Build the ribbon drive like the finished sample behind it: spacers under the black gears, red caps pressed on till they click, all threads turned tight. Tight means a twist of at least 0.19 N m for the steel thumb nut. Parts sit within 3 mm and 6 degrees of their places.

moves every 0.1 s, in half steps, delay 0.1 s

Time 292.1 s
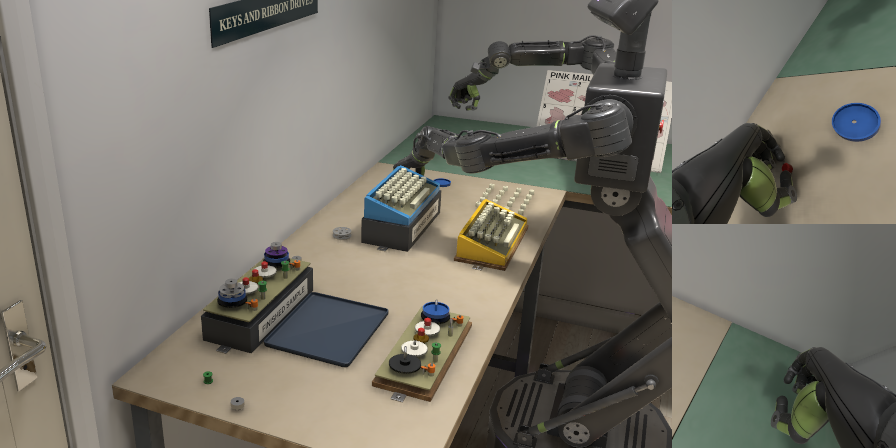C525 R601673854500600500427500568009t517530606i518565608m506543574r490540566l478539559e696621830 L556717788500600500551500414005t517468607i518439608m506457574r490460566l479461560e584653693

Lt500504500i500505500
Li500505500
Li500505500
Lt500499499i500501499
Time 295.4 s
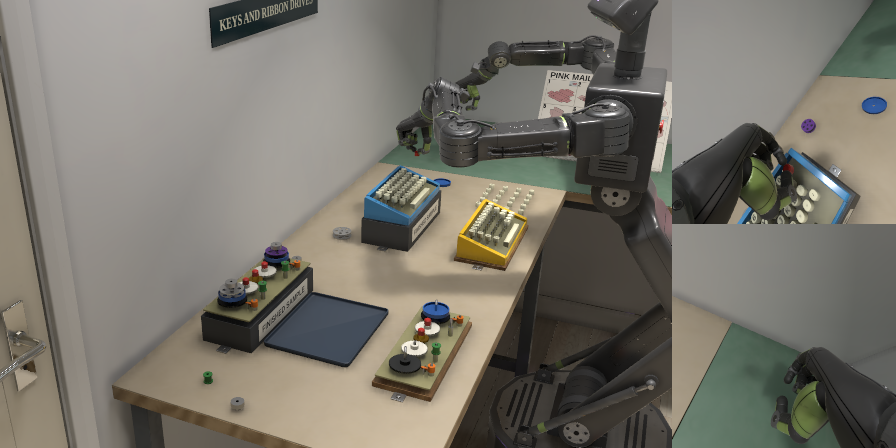C525 R601673854500600500427500568009t517530606i518565608m506543574r490540566l478539559e696621830 L552673745500600501566500425003t518469607i519445609m507456565r490459558l478459552e567633648

L491502391497488499500
L491506393497488499500
L492508395499488498500
L492508395500486500500
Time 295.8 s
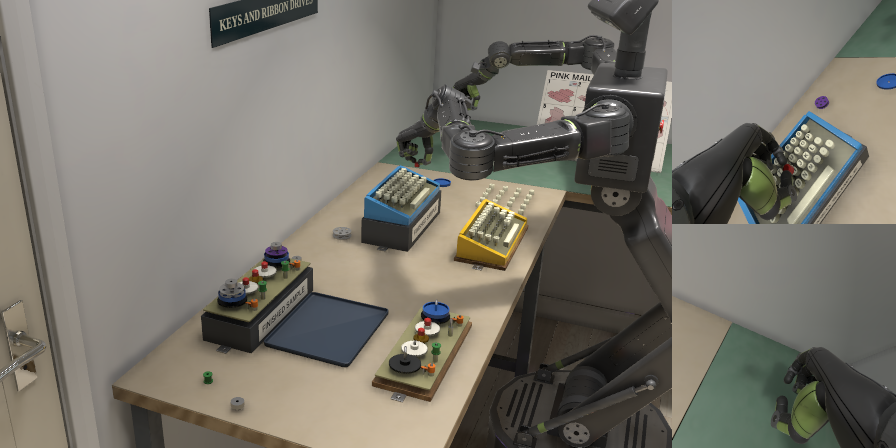C525 R601673854500600500427500568009t517530606i518565608m506543574r490540566l478539559e696621830 L550674721500600500573500431003t518469607i519445609m507456565r490459558l478459552e570633627

L491510393500486500500
L491512393500488500500e550492409
L489510394499488498500e555490416
L489510394499488498500e561492420
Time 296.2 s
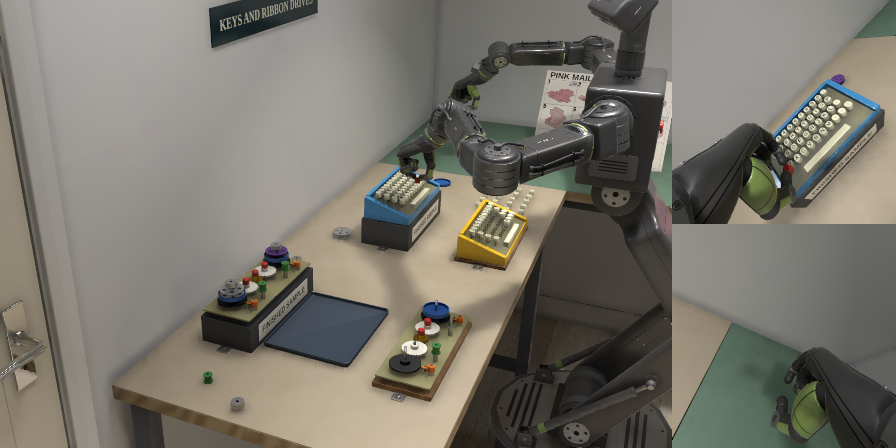C525 R601673854500600500427500568009t517530606i518565608m506543574r490540566l478539559e696621830 L548676698499600500579501439003t518469607i519445609m507456565r490459558l478459552e580633606

L489510394500488500500e567488423
L491514393500486500500
L492510395500486500500
L492510395500488500500
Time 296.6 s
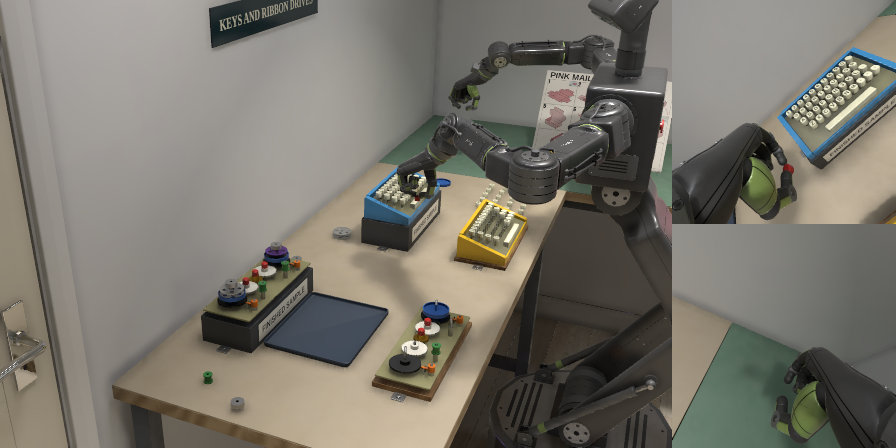C525 R601673854500600500427500568009t517530606i518565608m506543574r490540566l478539559e696621830 L545679675500600500585500447003t518469607i519445609m507456565r490459558l478459552e595630590

L490510395500488500500
L490512395500488500500
L490512395500486500500
L490512395500486500500e562484472
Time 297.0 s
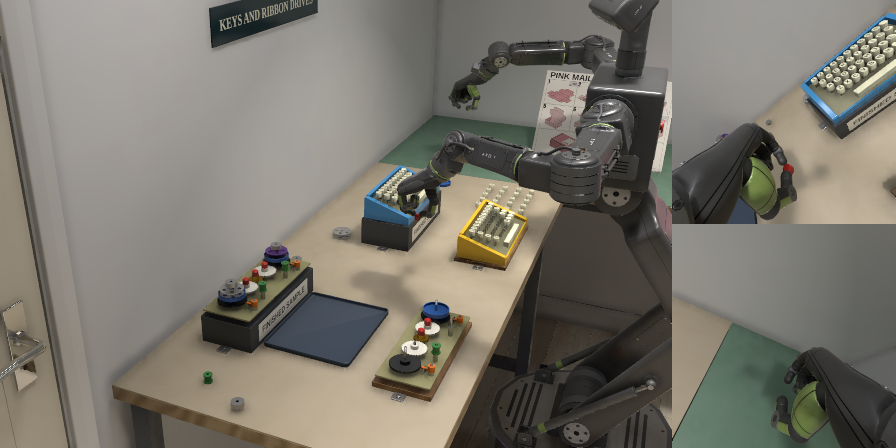C525 R601673854500600500427500568009t517530606i518565608m506543574r490540566l478539559e696621830 L543681652500600500589500455003t518469607i519445609m507456565r490459558l478459552e611626579

L489512394500488500500e560488477
L492512395500488500500e555490481
L492512395500486500500
L490514395500486500500
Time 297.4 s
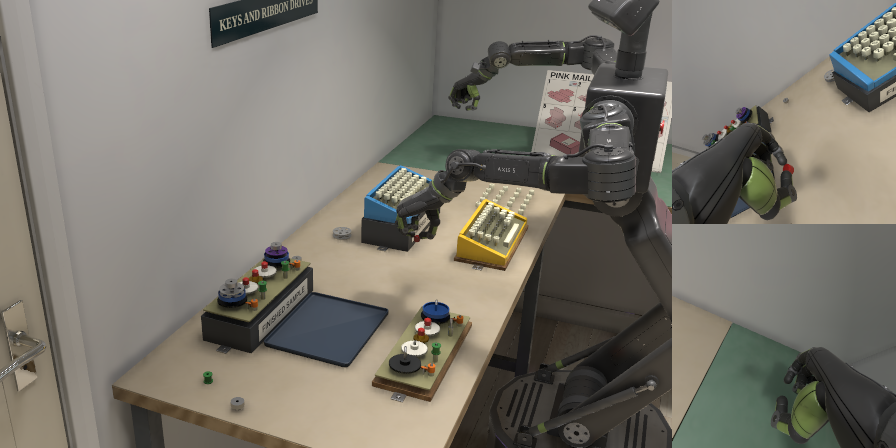C525 R601673854500600500427500568009t517530606i518565608m506543574r490540566l478539559e696621830 L541685629500600500593500464003t518469607i519445609m507456565r490459558l478459552e624623574

L490516395500488500500
L490514395500488500500
L491514397500488500500
L491514397499488503500
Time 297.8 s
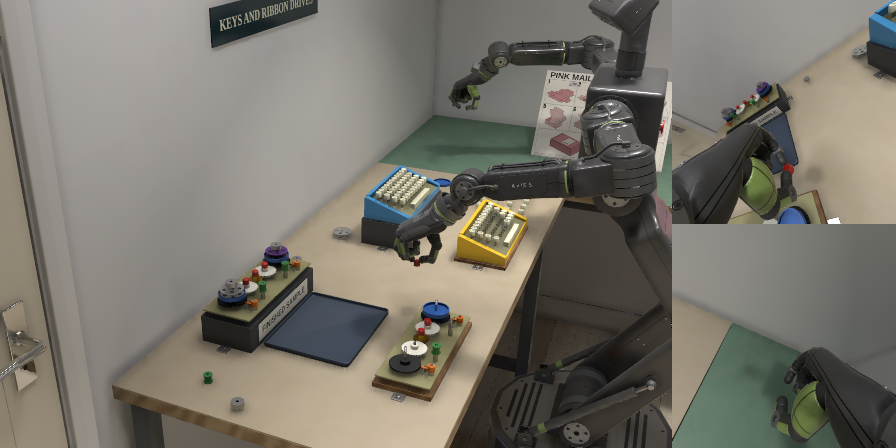C525 R601673854500600500427500568009t517530606i518565608m506543574r490540566l478539559e696621830 L539688606501600500596499473003t518469607i519445609m507456565r490459558l478459552e631620573

L491516397499486503500
L490516395500486500500
L489518398500488500500
L490520400500488500500
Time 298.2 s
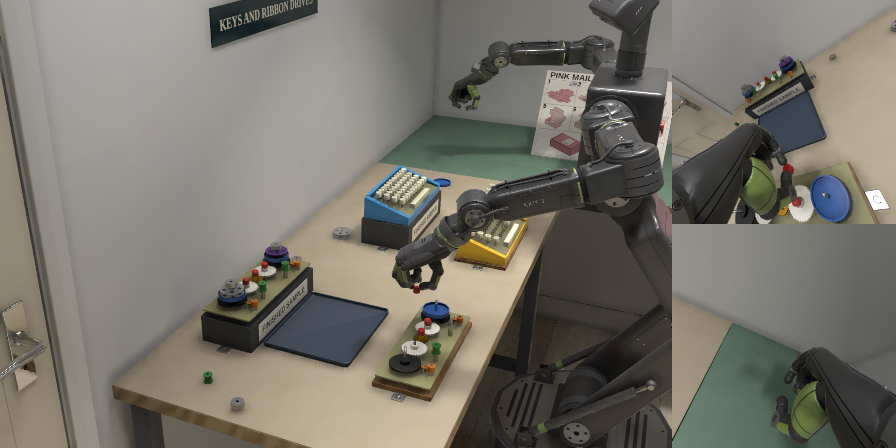C525 R601673854500600500427500568009t517530606i518565608m506543574r490540566l478539559e696621830 L537692583500600500599500483003t518469607i519445609m507456565r490459558l478459552e632620572

L491522408500488500500
L494524424498492501500
L496524445498494501500
L497524468
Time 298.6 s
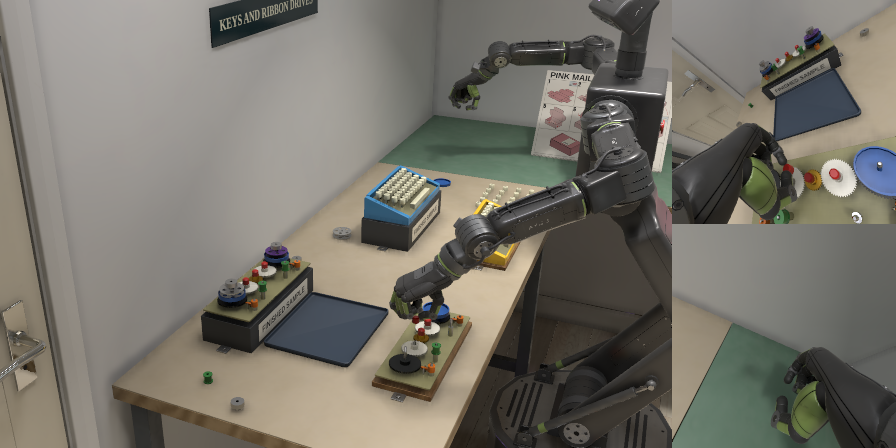C525 R601673853500600500427500568009t517530606i518565608m506543574r490540566l478539559e696621830 L535697563501600501600500491003t518469607i519445609m507456565r490459558l478459552e628623573

L500518485498498501500
L500510496
L502504499
hold
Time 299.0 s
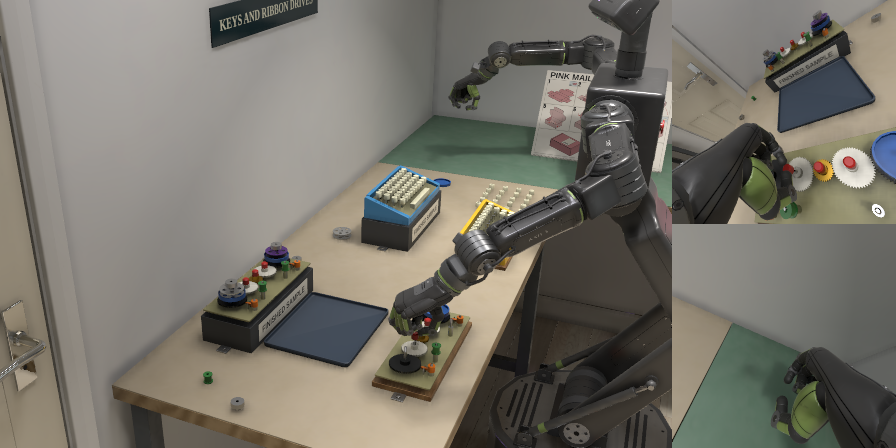C525 R601673853500600500427500568009t517530606i518565608m506543574r490540566l478539559e696621830 L534702559500600500600500492003t518469607i519445609m507456565r490459558l478459552e626625574

hold
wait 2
L502498504
hold
L502496504
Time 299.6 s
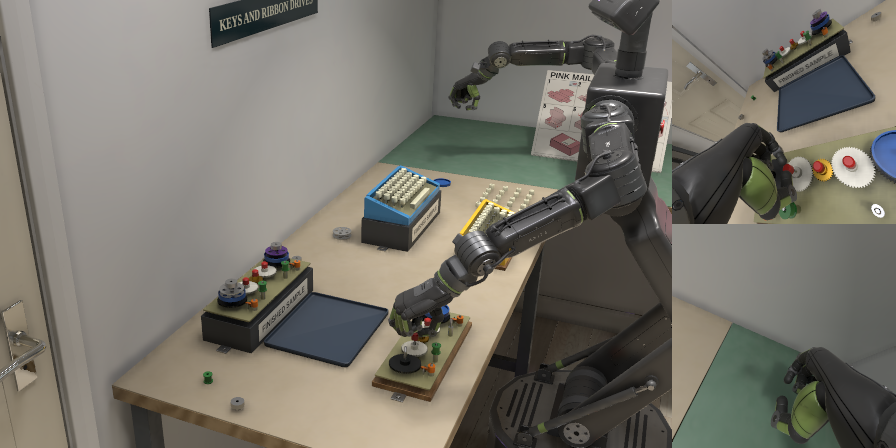C525 R601673853500600500427500568009t517530606i518565608m506543574r490540566l478539559e696621830 L534702559500600500600500492003t518469607i519445609m507456565r490459558l478459552e625625574

hold
hold
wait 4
L503502501499500498500
L503504501497500497500
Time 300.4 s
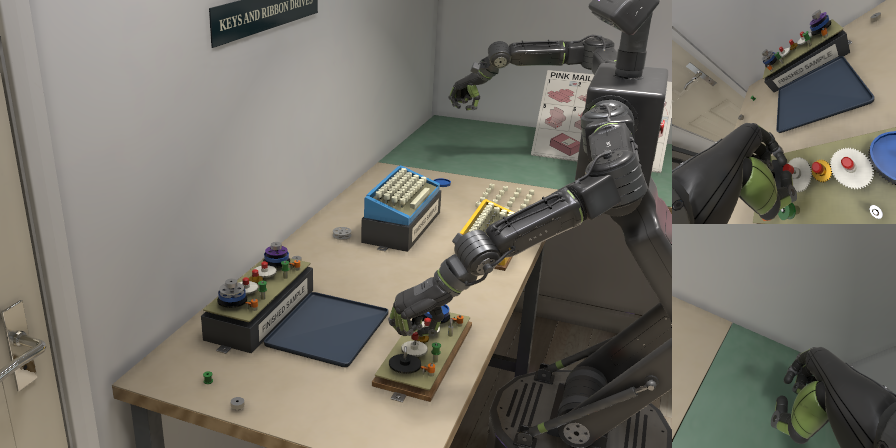C525 R601673853500600500427500568009t517530606i518565608m506543574r490540566l478539559e696621830 L534702559500600500600500492003t518469607i519445609m507456565r490459558l478459552e626625574

L501504502
L501502502
L503502501
L502502499
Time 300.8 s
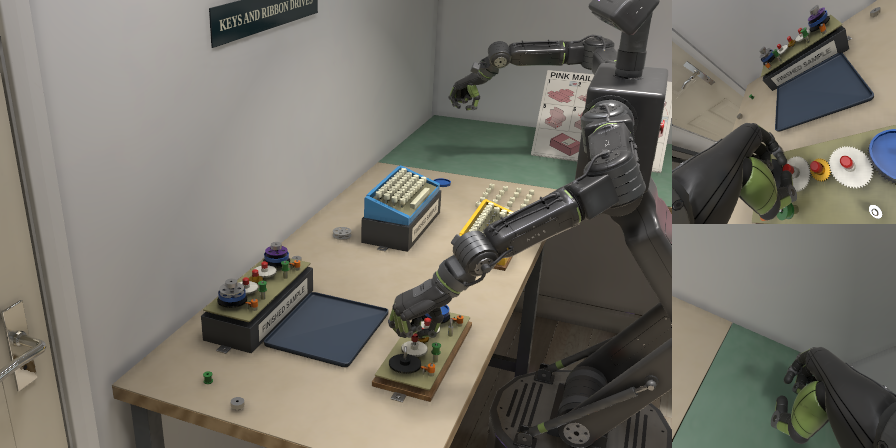C525 R601673854500600500427500568009t517530606i518565608m506543574r490540566l478539559e696621830 L534703559502600498600498492003t518469607i519445609m507456565r490459558l478459552e625625574

L501502502
L501502502
L501504502
hold
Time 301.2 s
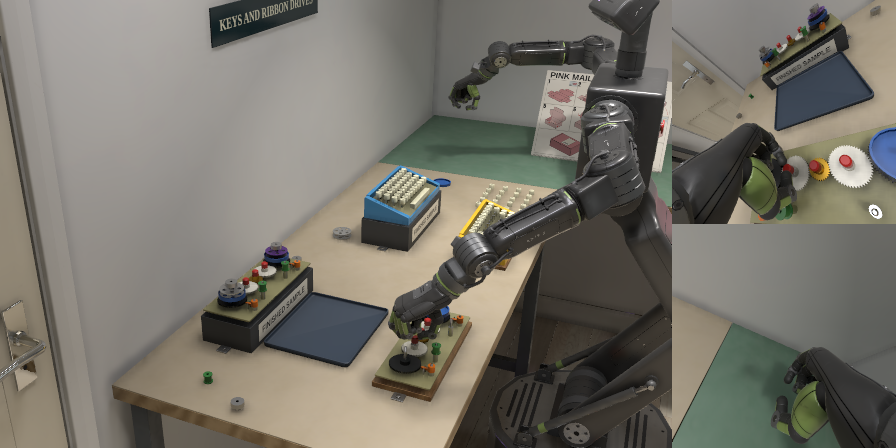C525 R601673853500600500427500568009t517530606i518565608m506543574r490540566l478539559e696621830 L534704559502600498600498492003t518469607i519445609m507456565r490459558l478459552e624625574

L502500499
hold
hold
hold
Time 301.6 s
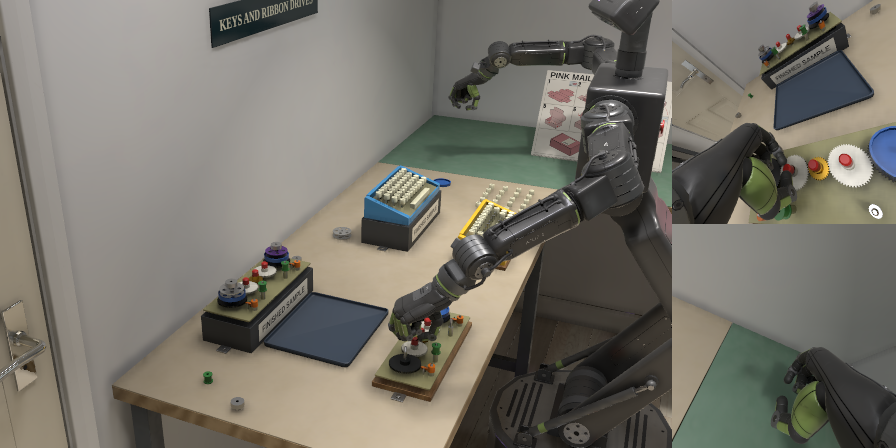C525 R601673854500600500427500568009t517530606i518565608m506543574r490540566l478539559e696621830 L534705559502600498600498492003t518469607i519445609m507456565r490459558l478459552e624625574

Lt499492495i502511494l501500501
L503500501t500485491i504517489m500500501r500499501
L503502501t501481488i505521485m500499500r500499500
L500506500t501481487i505522483m500499499r500499499l500500499
L500510500t501480486i506523482m500499498
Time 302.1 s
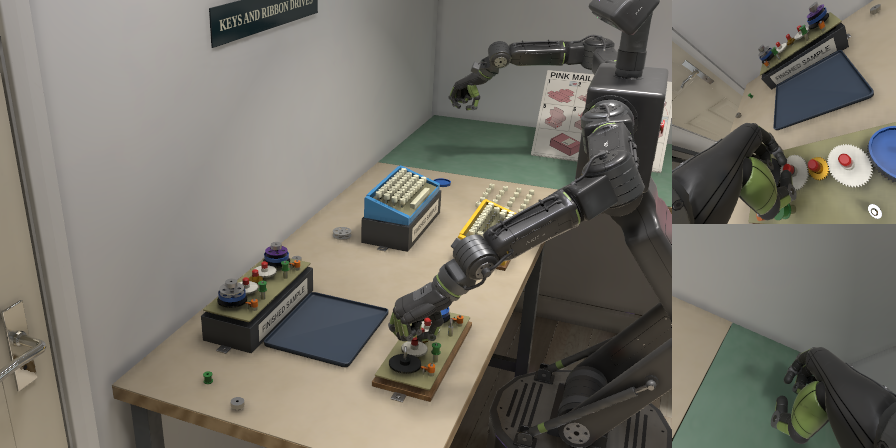C525 R601673854500600500427500568009t517530606i518565608m506543574r490540566l478539559e696621830 L535705559501600498600499493002t518468608i518445609m507456565r490458558l479459553e624625574

L500516500r499499498
L500522500i505523483
L500526500
L500530500t502479487m500500499l500499499
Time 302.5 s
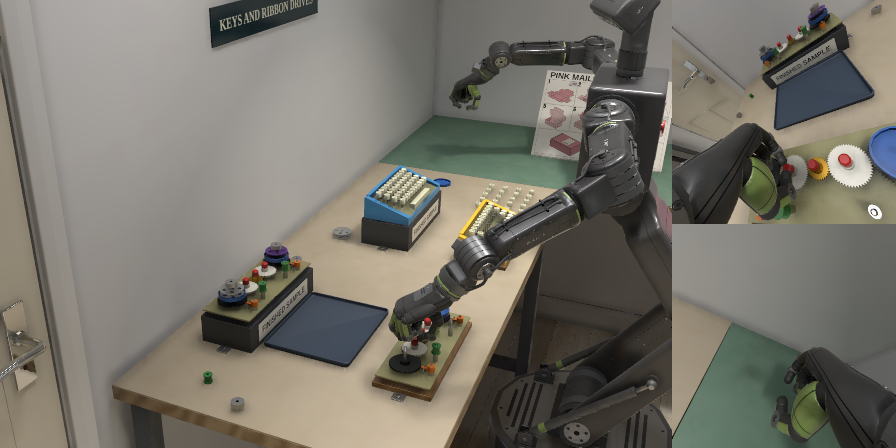C525 R602673854500600500427500568009t517530606i518565608m506543574r490540566l478539559e696621830 L535705559501600499600499493003t518468607i518445609m507455563r490457556l478459552e623625574

L499532498
hold
hold
L500524500
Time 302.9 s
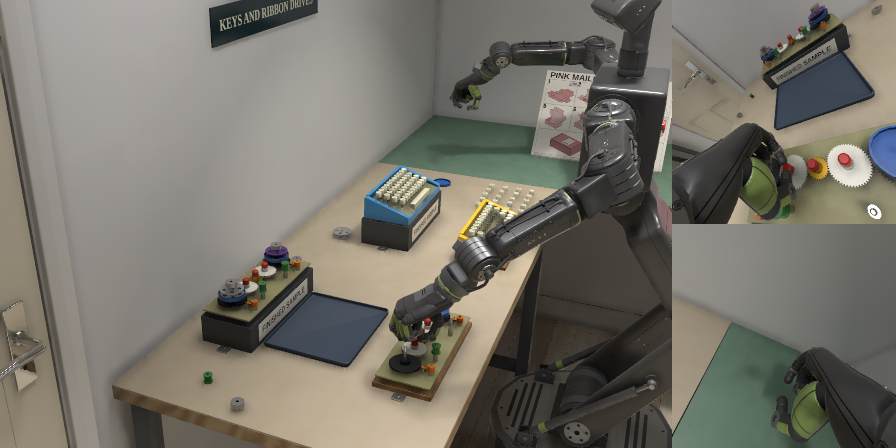C525 R602673854500600500427500568009t517530606i518565608m506543574r490540566l478539559e696621830 L535705559500600499600500493003t518467607i519444609m507455563r490457556l478458551e623626574

L500516500
L500510500
L500506500
L500504500
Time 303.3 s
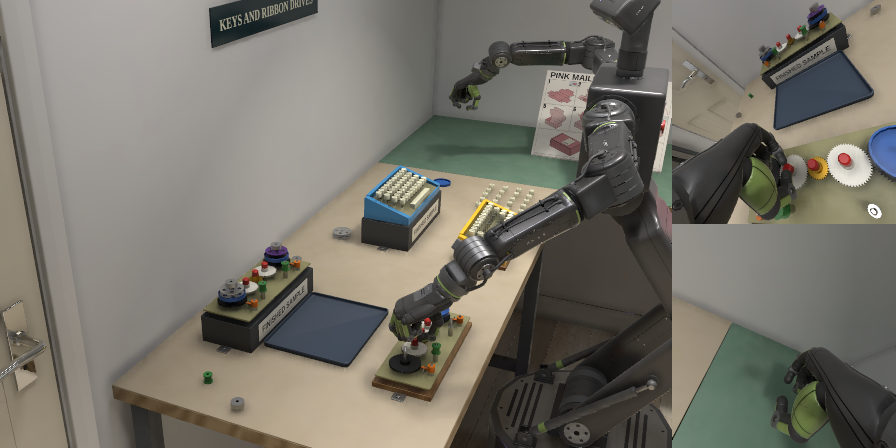C525 R602673854500600500426500568009t517530606i518565608m506543574r490540566l478539559e696621830 L535705559501600499600499493003t518468608i519445609m507455563r490457556l478458551e624625574

hold
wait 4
L500502500t501483489i504519487
L500500500t501487492i503515490
L500498500t500490493i502513492
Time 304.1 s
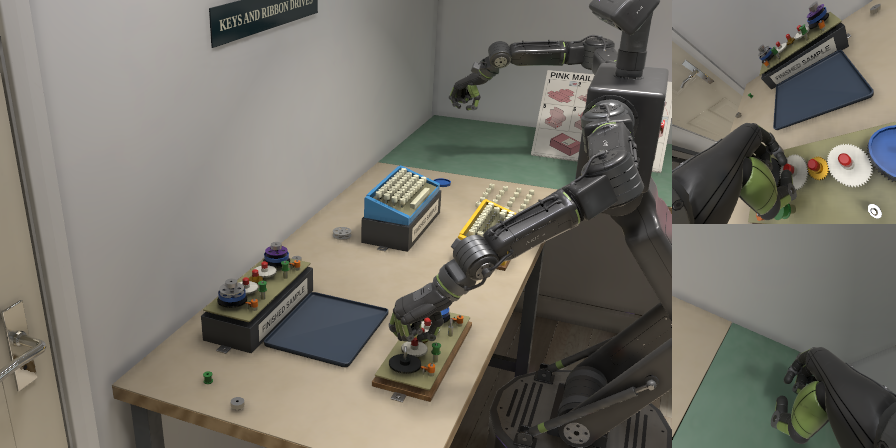C525 R602673854500600500427500568009t517530606i518565608m506543574r490540566l478539559e696621830 L535705559501600498600498492003t518468608i519445610m507455563r490457556l478458551e624625574

L500496500t500492494i502511493
Lt500494495i502510494
L501494502t499495496i499509495
L502494504t499496496i496508495
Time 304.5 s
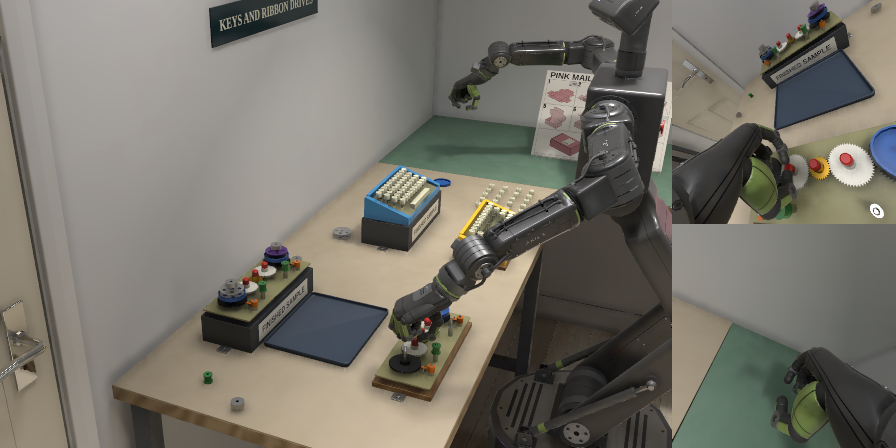C525 R601673853500600500427500568009t517530606i518565608m506543574r490540566l478539559e696621830 L534705559502600498600498493003t519468608i524445610m507455563r490457556l478458551e624625574

L501494502500500500500i497507495m500500501l501501501
Li501507496r500500501
Lt501497496i501506496m500501502r500501502l501501502
Li501506497m500501502
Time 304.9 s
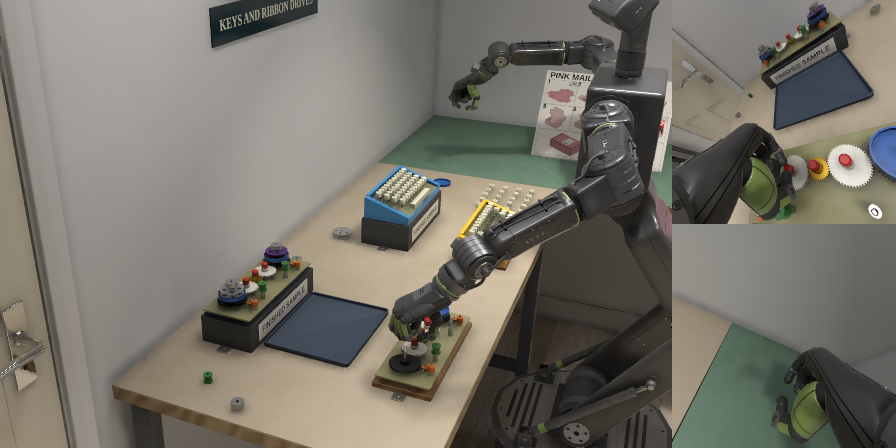C525 R601673854500600500427500568009t517530606i518565608m506543574r490540566l478539559e696621830 L534705559502600499600498492003t518468608i518445610m507455563r490457556l478458551e624625574

Lm500501503r500501502
Lt500497497i501505497l500501501
hold
Lm500500501r500500501l500500501
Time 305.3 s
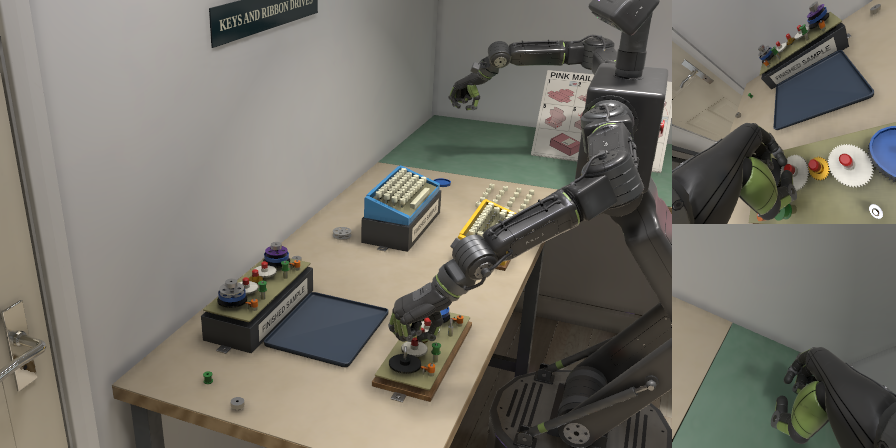C525 R601673853500600500427500568009t517530606i518565608m506543574r490540566l478539559e696621830 L534705559502600499600498492002t518468608i519446610m507456566r490458559l478460553e624625574

Ll501500501
Lm500500501r500500501
R500498500t500494500i499506500 Lt500498498i501504498
R492496492t498486502i498514501 Lt500499499i500501499l499500500
R484492483 Lt500501500i500499500m500500499r500500499
R466500467t499491501 Lt500504501i499497500
R450512449 L503496503t500506501i499494500
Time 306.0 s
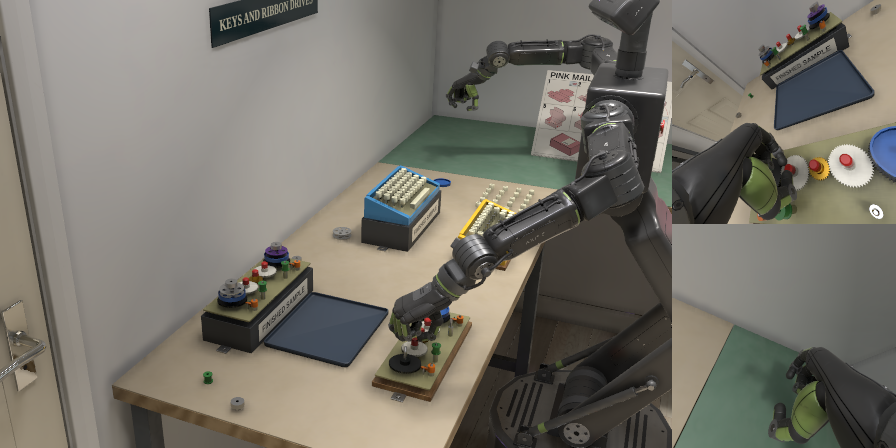C525 R599672851500600500427500568026t516519608i516576609m506543574r490540566l478539559e694621830 L534705559502600499600498493002t518468608i519446609m507456567r490458560l478460554e624625574

R438522437 L502488506t500503499i499490499m500500502r500500502l501500502
R432528431500502500500 L499478509t499499498i499493499
R429530430e418494491 L494466527500502500500i500496499m499500506
R429534430e418496487 L490460548500506500500t499497499m499500506r500500502l500500502
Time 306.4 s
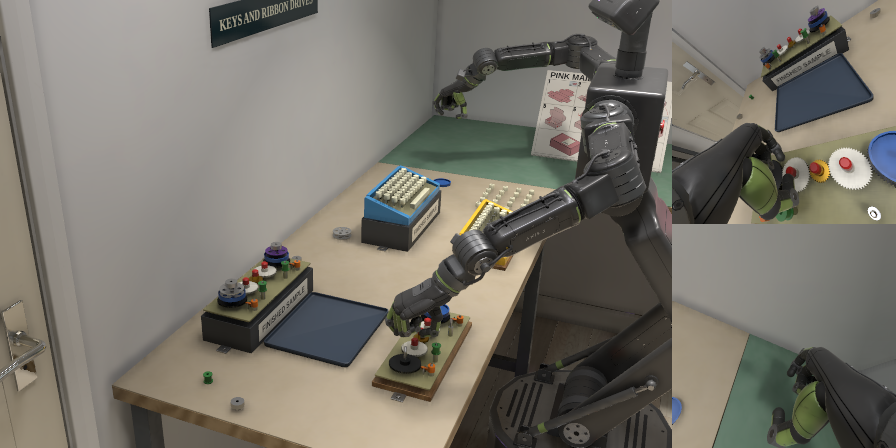C525 R587676839500600500427500568030t516515608i516578609m506543574r490540566l478539559e681620830 L534702560502600498600498493011t518473608i518437609m507456568r490458561l478460556e625624574

R432536431e416500481 L487456566500508500500r500500502
R432536433 L482454580500510500500r500500502
R433536431 L479452587500510500500r500500502l501500501
R431538429 L478454592502510499500l501500501
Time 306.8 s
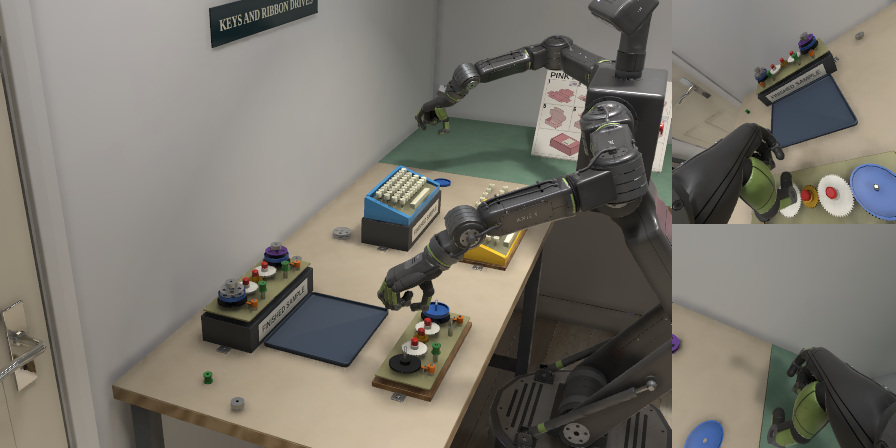C525 R571684823500600500427500569030t516515608i516578609m506543574r490540566l478539559e662620826 L530694573501600498599498487009t517470607i518436608m506457574r490458563l478460557e626623574

R432540431498502501500 L478458592503510501500r500500502
R434540432e417522453 L478460592501510502500r500501501l500501501
R434540432e421522447 L478460592500512500500r500501501e468512507
R435542434e422526440 L478462592500512500500r500501501
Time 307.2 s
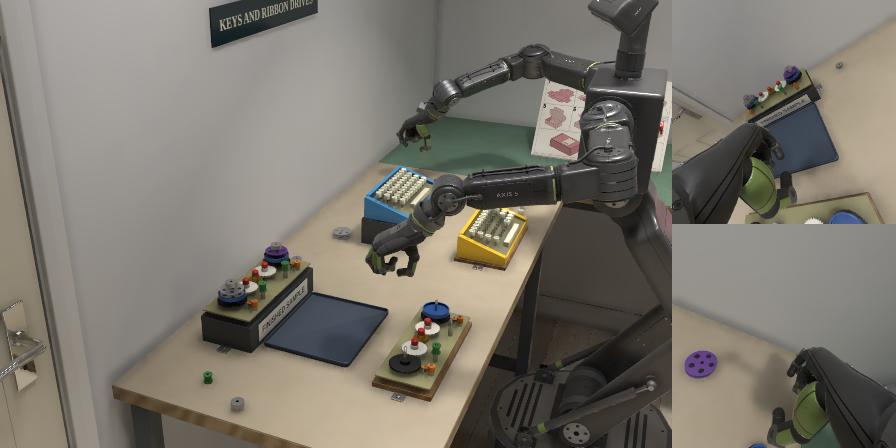C525 R556693808501600499428501569031t516515608i516578609m506543574r490540566l478539559e644625817 L525685593501600499598499480008t517470607i518436608m506457574r490459565l478460559e622623575

R438546435 L479464594501510502500l501500501
R439542439 L478464592503510501500
R449542446 L479466594502512499500
R460538456501502502500 L479468594500512500500
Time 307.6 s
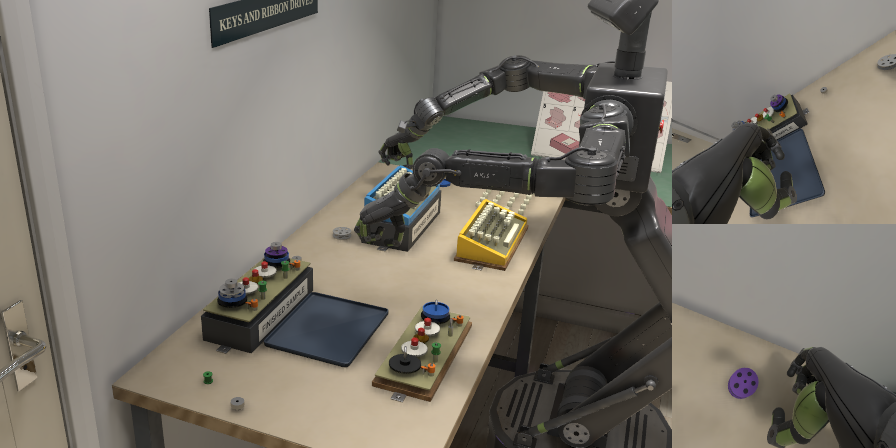C525 R541703794501600499428501569031t516515608i516578609m506543574r490540566l478539559e629631803 L519678613500600500596500472008t517470607i518436608m506457574r490460566l479461560e614625578

R473530472 L480472591501510502500
R487524484 L481476582501508502500
R497514493 L484482570500508500500
R502508499 L489492555500506500500
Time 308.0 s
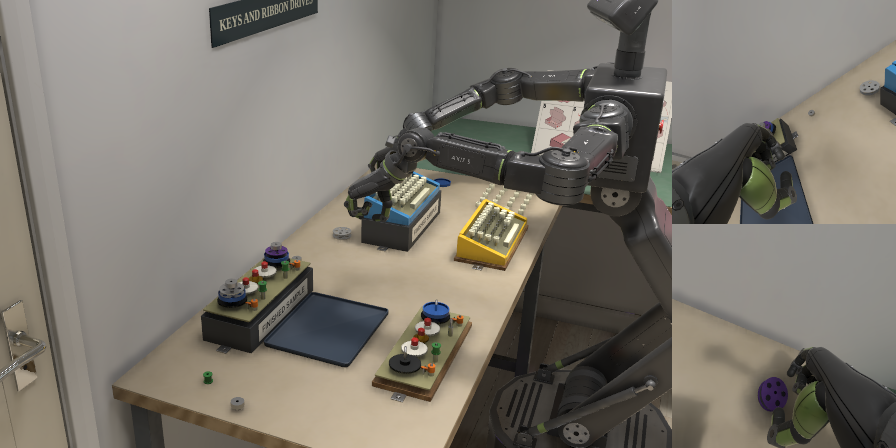C525 R534710786500600500428500570031t516515608i516578609m506543574r490540566l478539559e622638794 L514672632500600500594500465008t517470607i518436608m506457574r490460566l479461560e603627584

L493500535500504500500
L498506520
L501504508501502502500
hold
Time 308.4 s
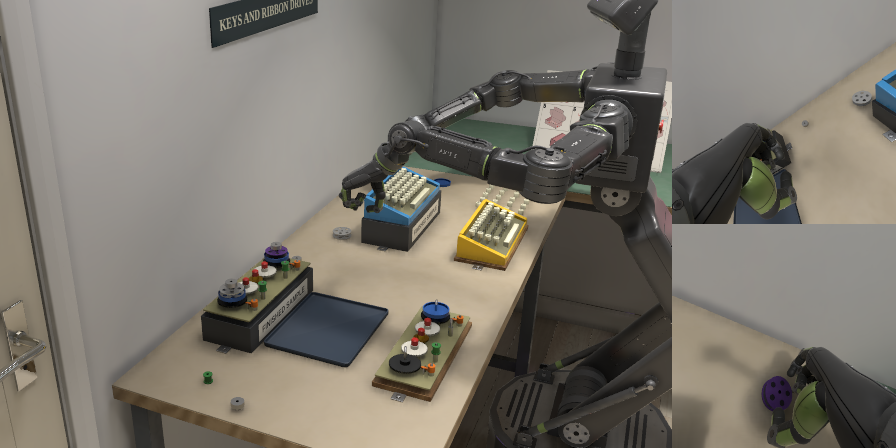C525 R534712786500600500428500570031t516515608i516578609m506543574r490540566l478539559e622638793 L511672640500600500592500462008t517470607i518436608m506457574r490460566l479461560e597628588

hold
hold
hold
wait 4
R502506504
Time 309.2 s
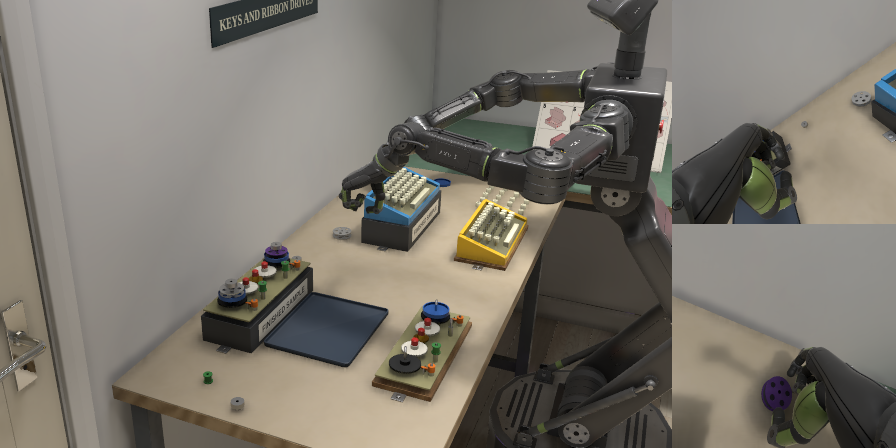C525 R534712786500600500428500570031t516515608i516578609m506543574r490540566l478539559e622638793 L511673641500600500592500461008t517470607i518436608m506457574r490460566l479461560e597628587

R500514504
R501518502
R503516501
R503512501
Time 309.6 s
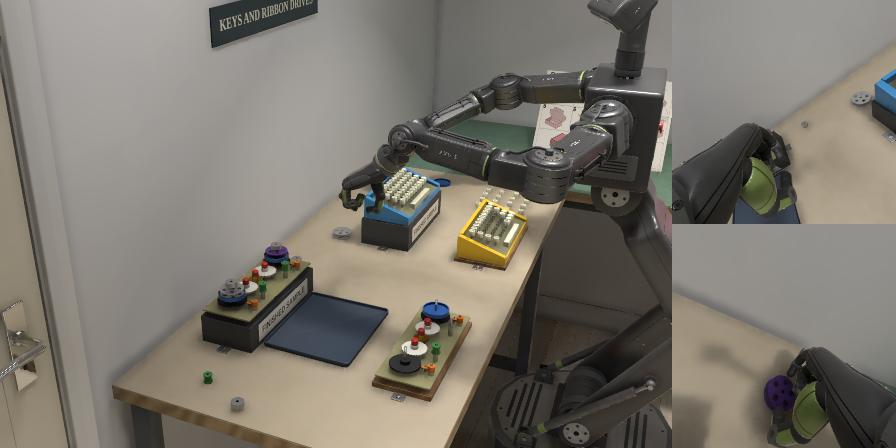C525 R534715787500600500428500570031t516515608i516578609m506543574r490540566l478539559e622640792 L511673641500600500592500461008t517470607i518436608m506457574r490460566l479461560e597628587

hold
R503500501
hold
R504500500
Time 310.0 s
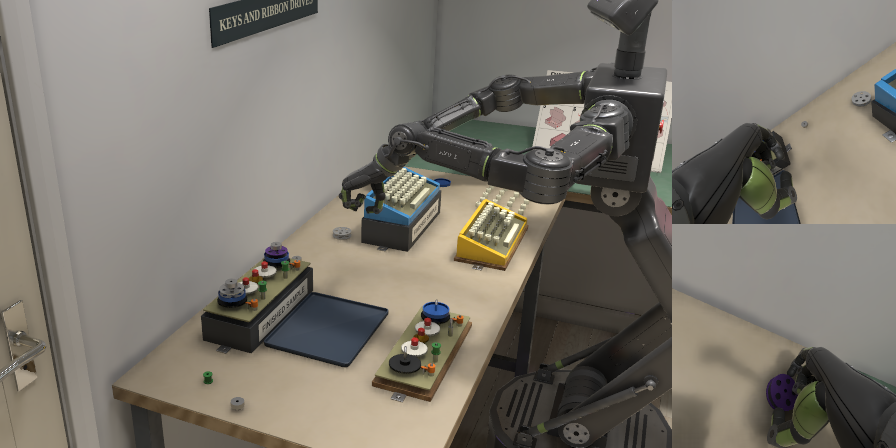C525 R534716787500600500428500570031t516515608i516579609m506543574r490540566l478539559e622641791 L511673641500600500592500461008t517470607i518436608m506457574r490460566l479461560e597628587

hold
hold
hold
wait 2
Rt501504499i501495499
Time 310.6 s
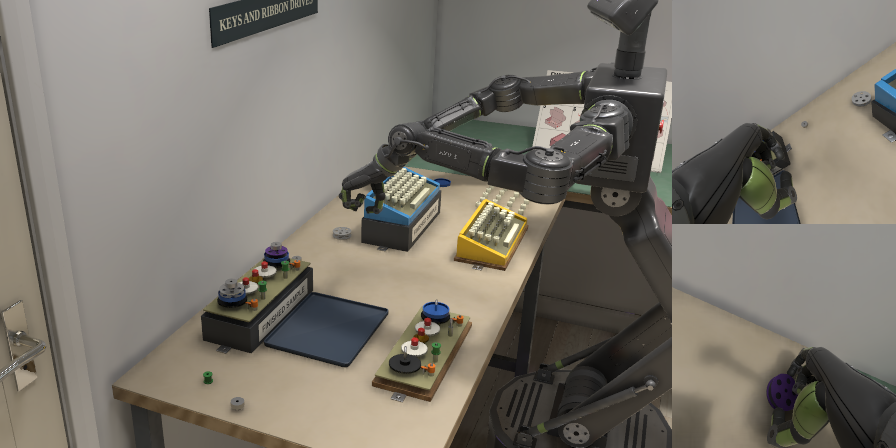C525 R534717787500600500428500570031t516515608i516579609m506543574r490540566l478539559e622642791 L511673641500600500592500461008t517470607i518436608m506457574r490460566l479461560e597628587

hold
R503496501t499500500i500501500
Rt499504500i500497499m501500498r500500499l501500499
Rt500509499i501492498m501500497r500500497l501500497
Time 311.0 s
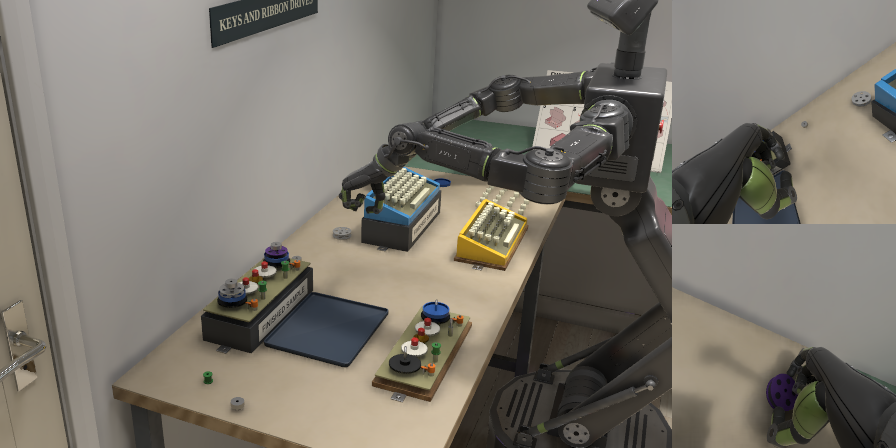C525 R534717787500600500428500570030t516516608i516578608m506543574r490540566l478539559e622642791 L511673641500600500592500461008t517470607i518436608m506457574r490460566l479461560e597628587

Rt501512498i502488497
Rm500500497r500500497
Rt502512497i502488496m500500497r500500497l501501498
R503498501m500500497l501501498
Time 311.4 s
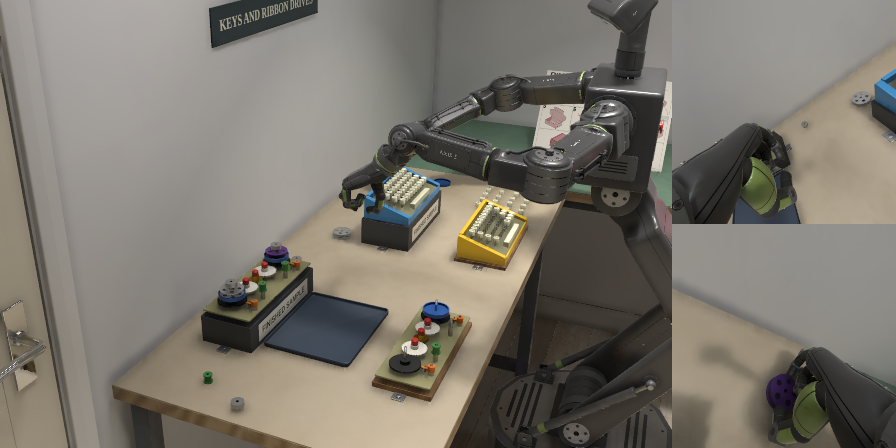C525 R534716787500600500428500570027t515518607i517576608m507544571r490540563l479539556e622641792 L512673641500600500592500461008t517470607i518436608m506457574r490460566l479461560e597628587

Rt502513497i502487496m500500497r500500497l500501498
Rm500500497r500500497l500500498
hold
Rm500500497r500501497l500501498
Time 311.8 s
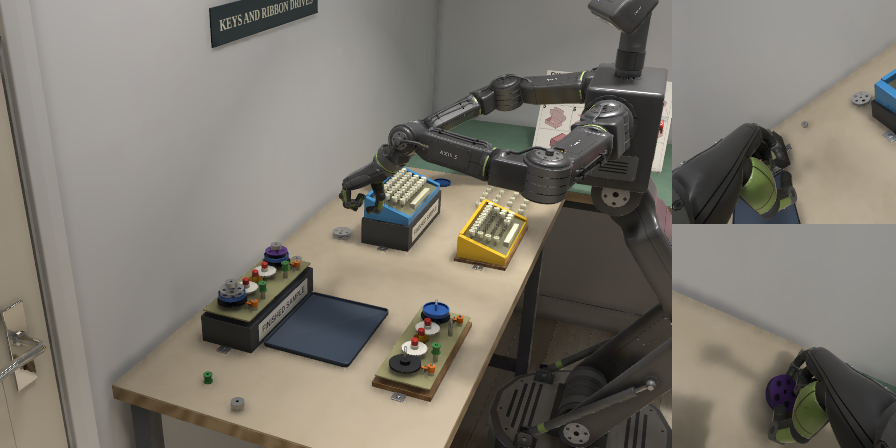C525 R534715787500600500428500570025t516519607i517574607m507544567r490540559l479540554e622641792 L511673641500600500592500461008t517470607i518436608m506457574r490460566l479461560e597628588

hold
hold
R504494500m500501498r500501499l500501499e497490499
R506482499
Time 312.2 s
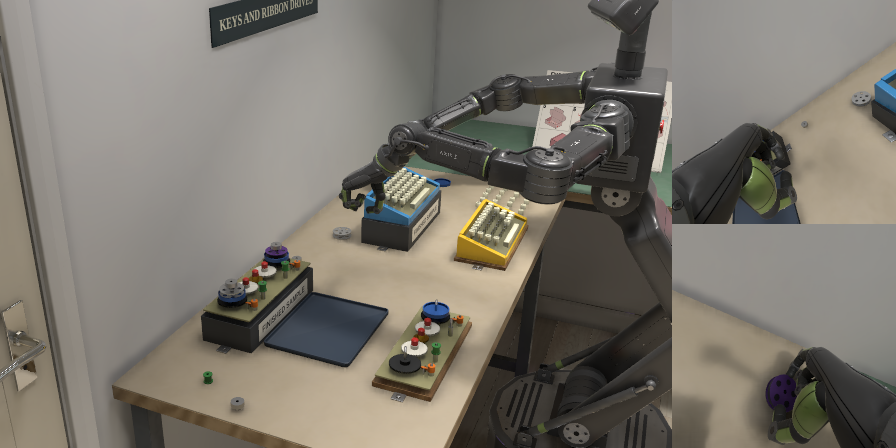C525 R534715787500600500428500570025t516519607i517574607m507544564r490541557l478541552e622641792 L512673641500600500592500461008t517470607i518436608m506457574r490460566l479461560e597628588

R508466494500498500500
R513454484500496500500t500513496r500501499
R519440474500492500500
R525430467500492500500
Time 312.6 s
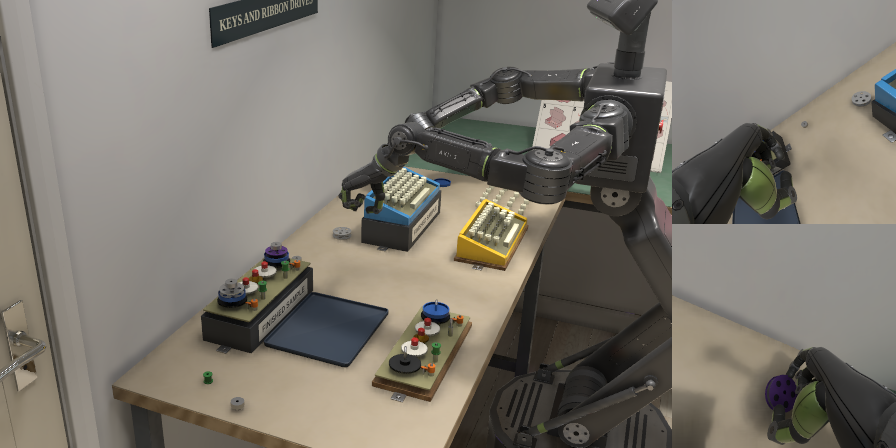C525 R536708784500600500427500568025t516519608i517573607m507545563r490542556l478542551e622636794 L511673641500600500592500461008t517470607i518436608m506457574r490460566l479461560e597628587

R531418461500490500500e509448520
R535412455500488500500e512444517 Le496498502
R536410452500488500500e513444514
R535408450500488500500
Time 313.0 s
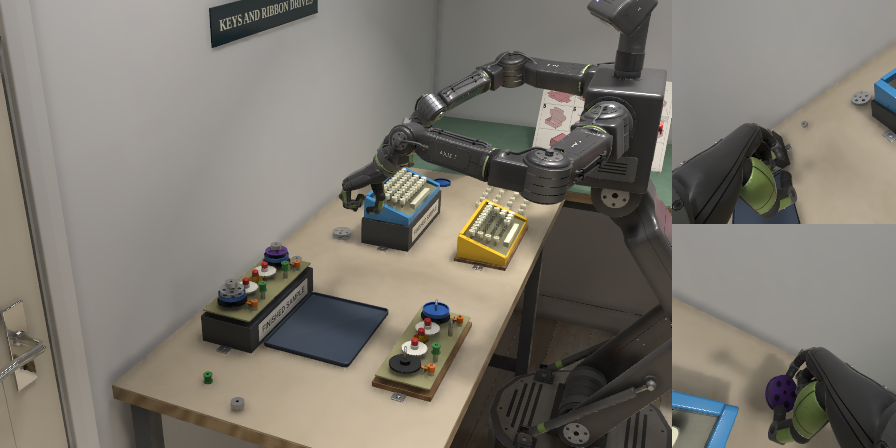C525 R542691775500600500422500562025t516519608i517574607m507545563r490542556l478542551e625626800 L511672641500600500592500461008t517470607i518436608m506457574r490460566l479461560e597629587

R535420450499488498500
R535432450499488498500
R542452441499484498500
R551468431500482500500
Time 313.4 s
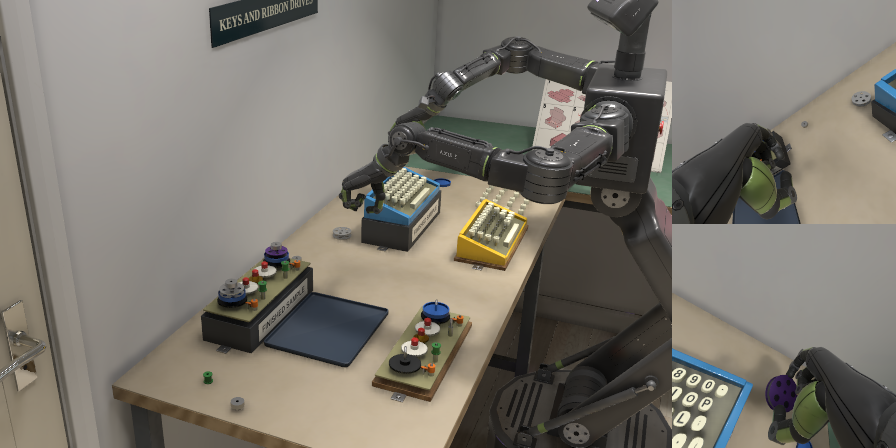C525 R549675764500600500416500555025t516519608i517574607m507545563r490542556l478542551e628616802 L511673641500600500592500461008t517470607i518436608m506457574r490460566l479461560e597628587

R558480421500480500500e496480491
R559490414500480500500e492480486
R561504413499480498500
R561514413499478498500
